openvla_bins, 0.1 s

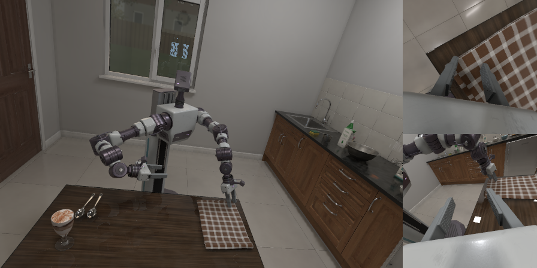R -198 195 1126, 82 12 56, 47 42 -78, 69. L 180 411 1266, 17 98 12, -59 20 -78, 48. Camera 832, 18 -91 -38

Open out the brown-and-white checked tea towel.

128 128 128 128 128 128 170 128 129 128 128 128 128 118
